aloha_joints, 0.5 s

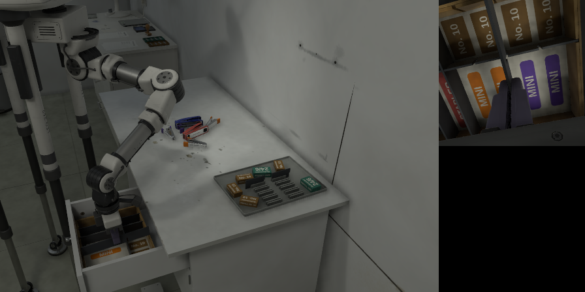R joints 19 89 116 101 98 67 -150, 441 -436 74, 4 3 -100, 48 -88 0, 2. Torso joints 605. Base. Camera 843 -1331 942, -8 86 -50, 100 9 0
[0.334, 1.554, 2.030, 1.754, 1.702, 1.166, -2.622, 0.02, 0.605, 0.000, 0.000, 0.000]

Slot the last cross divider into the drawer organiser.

[0.340, 1.546, 2.042, 1.751, 1.723, 1.158, -2.636, 0.00, 0.605, 0.000, 0.000, 0.000]
